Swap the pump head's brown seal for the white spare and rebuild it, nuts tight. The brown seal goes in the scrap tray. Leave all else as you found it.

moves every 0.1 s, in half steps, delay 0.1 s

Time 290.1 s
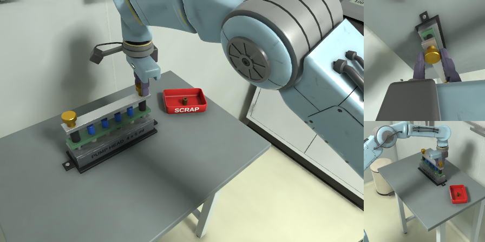C544 R484597381500600500530500405028e529528315

R510500500500582500500
R508500498500556500500
hold
hold
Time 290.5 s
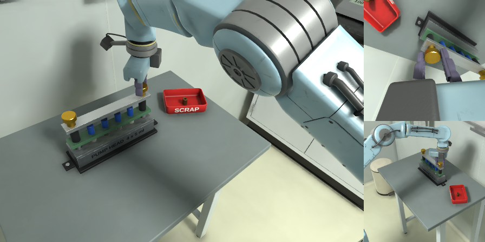C544 R485597382500600500481500402029e528528313

R500500500500506500500
R502500500500520500500
R503500497500534500500
R505500497500550500500
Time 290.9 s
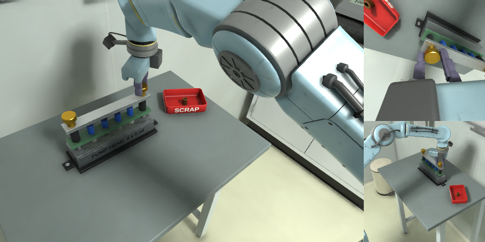C544 R486597381500600500471500404028e527528313

R507500496500560500500
R507500496500556500500
R505500495500546500500
R501500498500528500500
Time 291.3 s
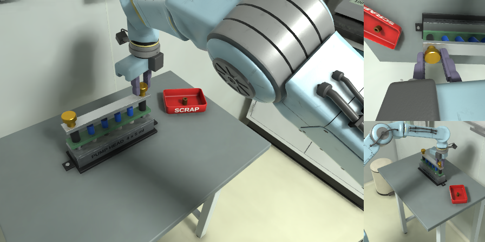C544 R487597381500600500438500422029e525529310

hold
hold
R500500500500502500512
hold
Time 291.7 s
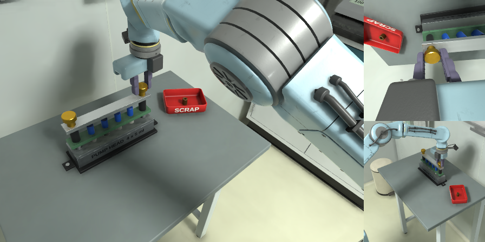C544 R487597380500600500432500427028e525529310

hold
hold
hold
hold
R500490500
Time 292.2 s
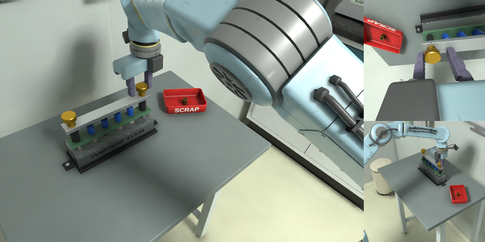C544 R487597381500600500431500428041e525529310

R502478501
R504462501
R507454496500496500531
R524452480500478500500
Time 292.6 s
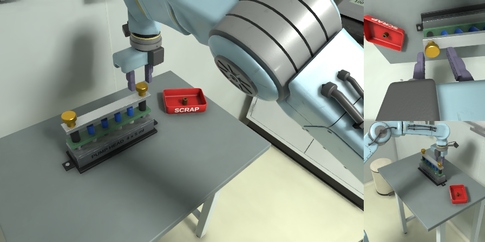C544 R488590380500600500432500427043e527525309

R540454460500454500500
R547454449500430500500
R548462451500412500500
R548468453500404500500
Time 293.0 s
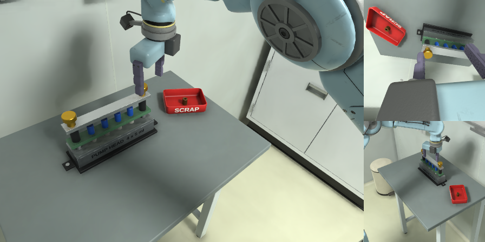C544 R497580371499600500474500403072e534508301

R548470451500402498500
R547472449500402498500
R549476449500406498500
R551480448500422498500
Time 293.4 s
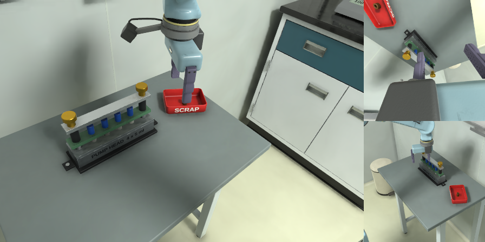C544 R506575361499600501537501407072e544496296

R546488452500444500500
R533502465498468500500
R519510483498488499500
R507510494
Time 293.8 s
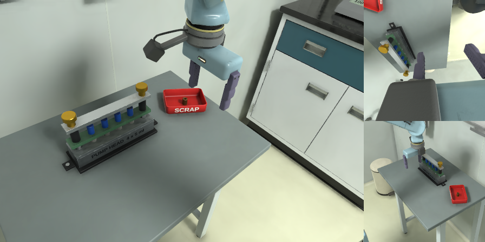C544 R515574352499600500568501426072e555486291

hold
hold
hold
hold
